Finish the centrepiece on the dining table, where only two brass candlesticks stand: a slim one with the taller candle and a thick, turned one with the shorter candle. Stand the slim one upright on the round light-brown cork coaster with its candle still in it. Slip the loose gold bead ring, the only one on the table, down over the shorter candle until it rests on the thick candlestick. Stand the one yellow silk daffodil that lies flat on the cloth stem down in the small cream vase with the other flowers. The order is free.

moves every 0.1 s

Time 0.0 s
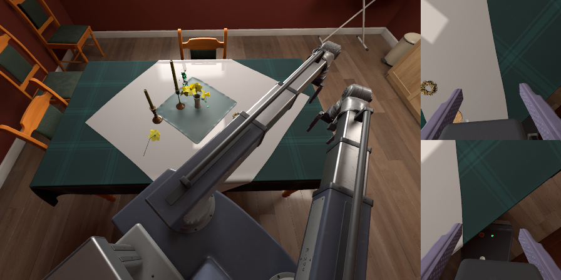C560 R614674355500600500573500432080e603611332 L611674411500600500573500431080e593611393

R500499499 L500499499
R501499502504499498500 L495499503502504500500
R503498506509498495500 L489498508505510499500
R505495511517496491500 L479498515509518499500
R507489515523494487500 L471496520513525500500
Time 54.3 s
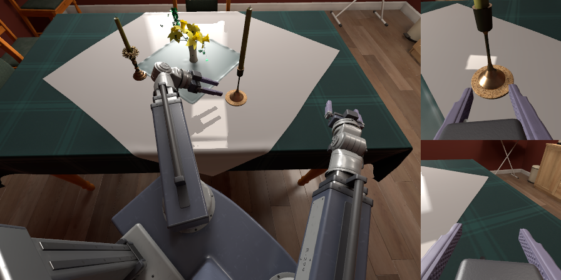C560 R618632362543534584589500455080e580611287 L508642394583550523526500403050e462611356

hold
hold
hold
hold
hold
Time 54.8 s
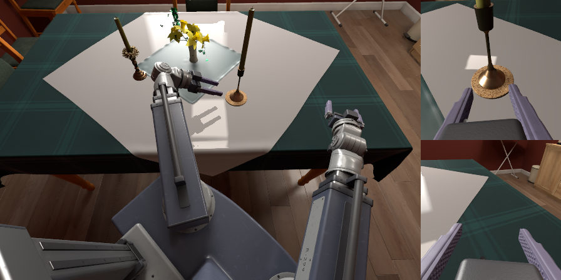C560 R618632362543534584589500455080e580611287 L508642394583550523526500403050e462611356

hold
hold
hold
hold
hold
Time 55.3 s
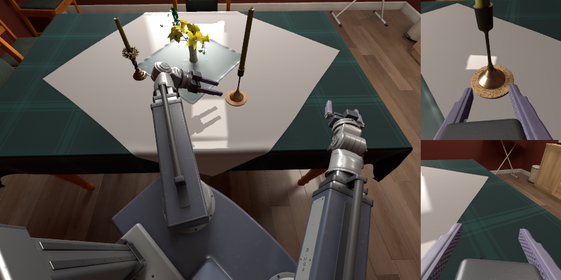C560 R618632362543534584589500455080e580611287 L508642394583550523526500403050e462611356

hold
hold
hold
hold
hold
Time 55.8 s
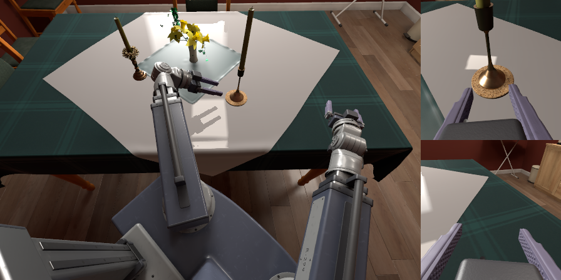C560 R618632362543534584589500455080e580611287 L508642394583550523526500403050e462611356

hold
hold
hold
hold
hold
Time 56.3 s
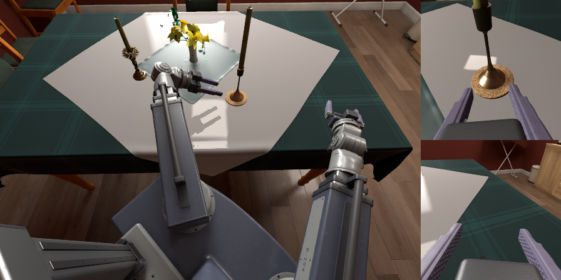C560 R618632362543534584589500455080e580611287 L508642394583550523526500403050e462611356

hold
hold
hold
hold
hold
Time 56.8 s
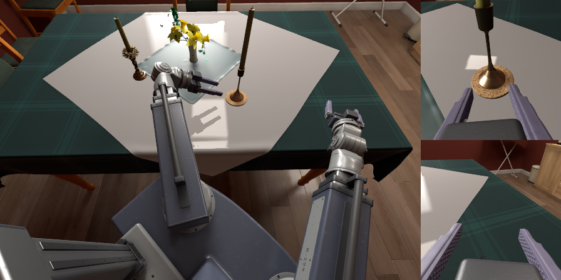C560 R618632362543534584589500455080e580611287 L508642394583550523526500403050e462611356

hold
hold
hold
hold
hold
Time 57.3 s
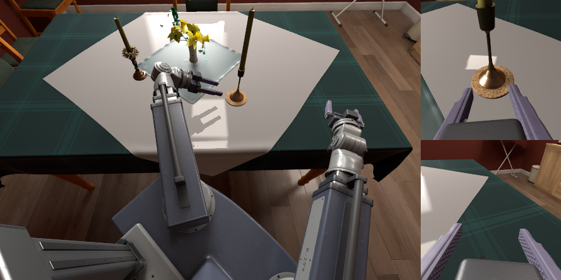C560 R618632362543534584589500455080e580611287 L508642394583550523526500403050e462611356

hold
hold
hold
hold
hold
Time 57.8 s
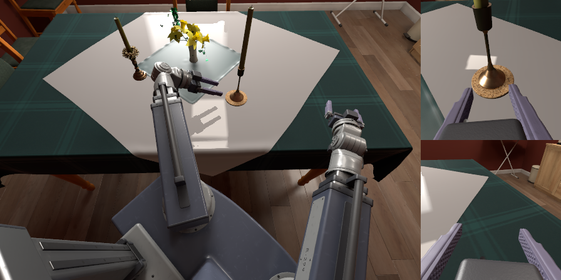C560 R618632362543534584589500455080e580611287 L508642394583550523526500403050e462611356

hold
hold
hold
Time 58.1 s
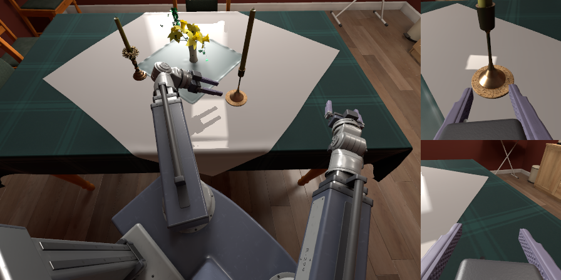C560 R618632362543534584589500455080e580611287 L508642394583550523526500403050e462611356

hold
hold
hold
hold
hold
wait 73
done
